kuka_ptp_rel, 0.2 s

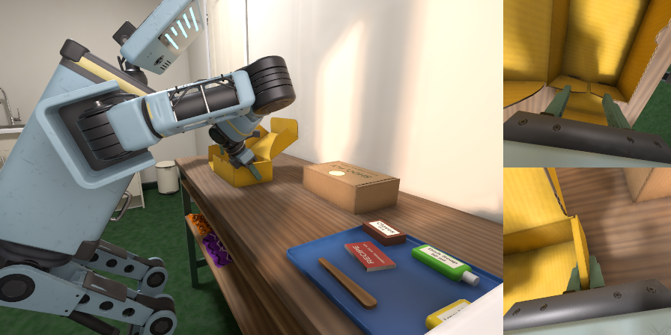R joints 140 23 -114 124 58 -75 109, 496 -68 30, 56 1 -83, 1 -100 0, 10. L joints 128 39 -86 110 95 -94 -18, 484 157 84, 1 -1 -100, -100 -2 -1, 59. Torso joints 306. Base. Camera 111 -840 297, 41 87 -26, 90 -43 -3

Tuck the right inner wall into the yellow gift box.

R: PTP_REL {A1 -0.29, A2 -0.04, A3 -0.16, A4 -0.09, A5 -0.36, A6 0.05, A7 0.11}
R: GRIP(7.9)
L: GRIP(59.9)
